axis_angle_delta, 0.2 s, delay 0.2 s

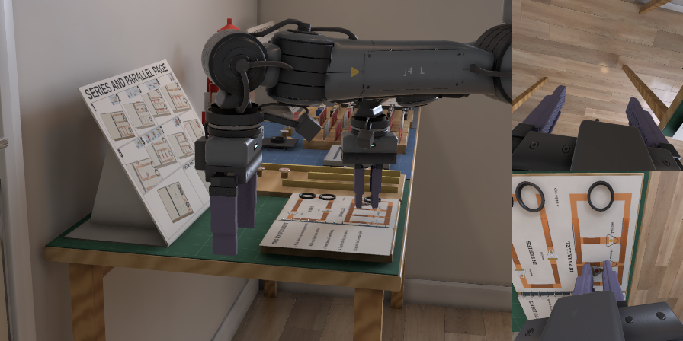R 300 -72 50, 0 0 -100, -99 -17 0, 18. L 429 420 146, 0 0 -100, 0 -100 0, 94. Base. Camera 214 1330 466, 20 -95 -25, -98 -20 0

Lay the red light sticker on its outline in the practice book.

right position: -2.2 4.0 -1.0; rotation: -0.01 -0.01 -1.00 9.8; gripper: 1.6
left position: 0.0 0.0 0.0
